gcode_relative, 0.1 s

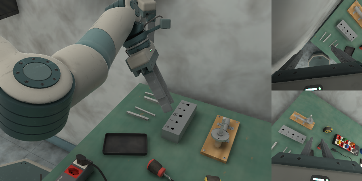R 643 -383 193, 34 -40 -85, -51 -84 19, 36. L 699 -44 218, 0 0 -100, 0 -100 0, 128. Camera 380 -867 618, 27 77 -57, 94 -34 0

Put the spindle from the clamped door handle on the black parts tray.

T1 G91 G1 X19.7 Y0.3 Z-9.7 A-1.0 B-3.5 C-2.2 S35.6
T2 G91 G1 X0.0 Y-0.1 Z0.0
